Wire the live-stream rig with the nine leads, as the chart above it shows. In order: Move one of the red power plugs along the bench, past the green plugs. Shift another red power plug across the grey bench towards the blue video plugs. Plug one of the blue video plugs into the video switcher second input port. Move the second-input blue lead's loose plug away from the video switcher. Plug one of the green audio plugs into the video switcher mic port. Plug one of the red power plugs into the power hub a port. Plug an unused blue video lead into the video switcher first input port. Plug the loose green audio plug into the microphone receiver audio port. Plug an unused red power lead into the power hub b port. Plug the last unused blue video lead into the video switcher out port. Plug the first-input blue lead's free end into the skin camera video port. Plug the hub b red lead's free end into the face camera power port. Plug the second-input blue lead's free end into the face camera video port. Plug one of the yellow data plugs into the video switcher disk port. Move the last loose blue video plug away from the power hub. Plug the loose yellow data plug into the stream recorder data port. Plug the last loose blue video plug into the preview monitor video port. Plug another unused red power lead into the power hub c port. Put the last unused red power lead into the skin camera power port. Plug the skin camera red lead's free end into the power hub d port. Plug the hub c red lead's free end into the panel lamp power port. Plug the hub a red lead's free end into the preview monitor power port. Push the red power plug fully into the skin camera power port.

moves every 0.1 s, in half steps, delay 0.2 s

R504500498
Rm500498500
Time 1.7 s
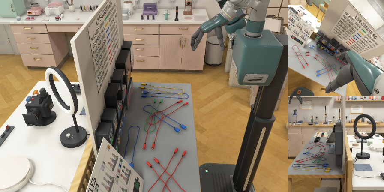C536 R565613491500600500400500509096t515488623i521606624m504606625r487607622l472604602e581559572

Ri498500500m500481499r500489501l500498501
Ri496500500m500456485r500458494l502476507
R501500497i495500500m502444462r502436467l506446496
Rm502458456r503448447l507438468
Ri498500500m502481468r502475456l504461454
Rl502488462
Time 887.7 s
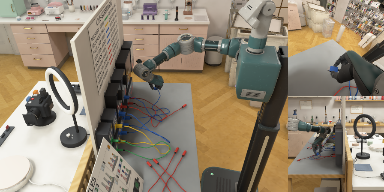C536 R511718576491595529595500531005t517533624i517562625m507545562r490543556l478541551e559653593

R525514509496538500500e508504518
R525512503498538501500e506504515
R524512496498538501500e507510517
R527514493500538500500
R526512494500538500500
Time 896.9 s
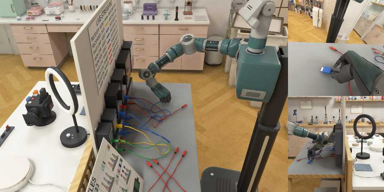C536 R528735567519596521575500434007t515531624i515563625m506544575r490541566l478539560e564657601

R502502504505478502500
R502502504502480499500
R502500504
hold
hold
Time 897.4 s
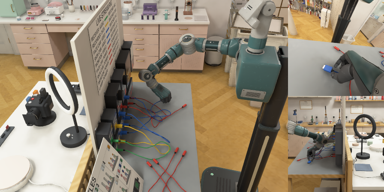C536 R528736568514596526584503446007t515531624i515563625m506544575r490541566l478539560e563657599

hold
R502500499501502502500t500503500i500498500
R503500501501504502500t500505500i500496500
Rt500505500
R502498499t500505500i501496500
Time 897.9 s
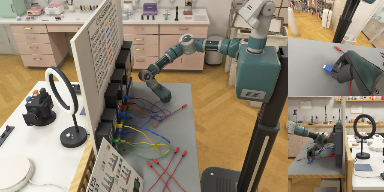C536 R528736569513595527584503446006t515532624i515562625m506544575r490541566l478539560e563657599

Rt500504500i501496500
Rt500504500i501496500
Rt500505500i500496500
Rt500503499i500498499
Rt501511496i502490496m500500498r500500498l500500498
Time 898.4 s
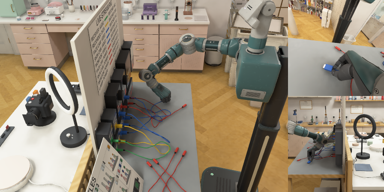C536 R528736569513595526584503445000t515538625i516557626m506544575r490541566l478539560e563656600

Rt502518493i503483493m500500497r500500497l501500497
Rt502519493i503481493m500500497
Rm500500497r500500497l501501497
R503496497t502520492i503480492m500500497r500500497
R503492497t502521492m500500497l500500498
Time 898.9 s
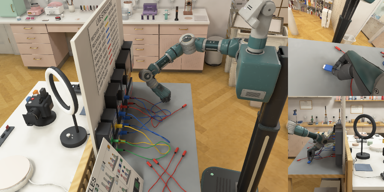C536 R528736569513595526584503445000t515540624i516555625m506544572r490540563l479539557e563656600

R500484496m500500497r500500497l500500498
R497476493m500500497l500500498
R495468487504494498500m500500497r500500497l500501498
R493460483507484495500m500500497l500501498
R494466485508482494500m500500497r499501498l500501498
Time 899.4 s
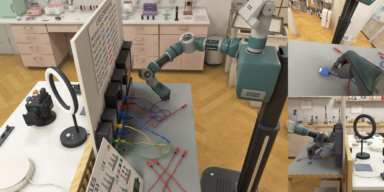C536 R527732568513595527584503446000t511550621i521545623m506544567r491540559l479540554e563655600

Rm500500497
Rm500501498l500501499
R504500498500500500500r500501499
Rt505505498i497495497m500501498r500501498l500501498
Rt504496501i497503501m500500497r500501498
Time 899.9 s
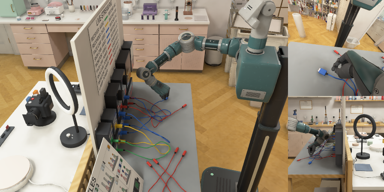C536 R526727567513594532589503454000t511551621i521545622m506545563r490541557l478542551e561652596

Rt504494502i498505502m500500499r500501499l500500499
R501498502498502501500t506493502i500506503m500500502r500500501l500499501
R500500506496504500500t505489503i499511503m500499506r500499503l501499503
R498502510495504498500t505484503i499515503m500497509r500500506l501497505
R498504510495506498500t505484503i499516503m500499507r500498508l501498505
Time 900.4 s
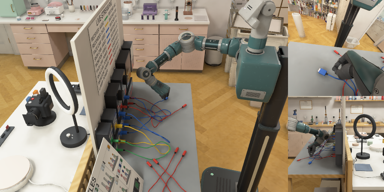C536 R526727567513594531588503453000t509547621i519547624m506545563r490542556l478542550e561652596

R496506510495506498500i499508501m500500506r500499505l500499504
R496510512493506499500m500501505r500500502l500500502
R498514510496506500500t501499500i499500499r500500502l500500502
R499518509497506499500t501500500m500500502
R500518504500504500500r500500502l500500502
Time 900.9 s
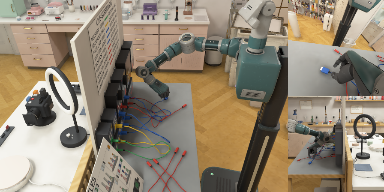C536 R525729570517595525586499449007t513531624i517562626m506544572r490540563l478539556e562654598

R502516499t501501501i499500500r500500502
R501514497r500500501l501500502
R501512497
hold
hold
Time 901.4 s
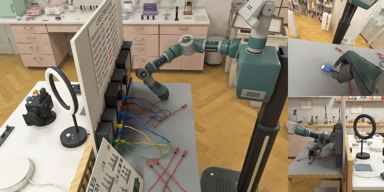C536 R525734571517596524584498446006t515532625i516562626m506544574r490540566l479539559e562657597

hold
hold
R502506499500512500500
R503512501501522502500
R503512501501518502500
R502506499
